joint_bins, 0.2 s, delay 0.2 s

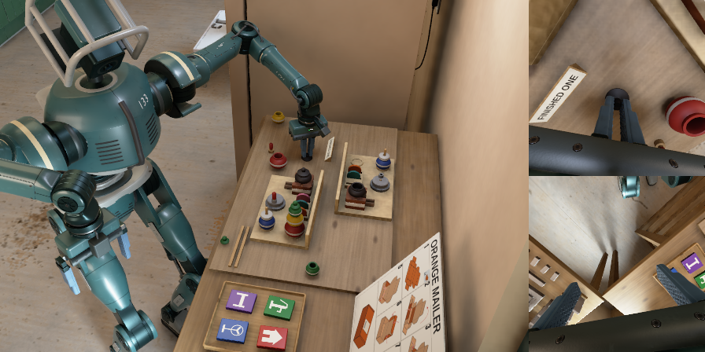R joints -22 134 29 112 -52 76 -143, 392 -278 261, 0 0 -100, 0 100 0, 110. L joints 82 103 -99 111 -95 74 -21, 287 512 40, -1 0 -100, -50 -86 0, 11. Torso joints 355. Base. Camera 1112 -556 1088, -52 55 -65, 74 68 -2

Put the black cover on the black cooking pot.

128 128 128 128 128 128 128 255 130 127 135 128 131 137 129 0 128 128 128 128
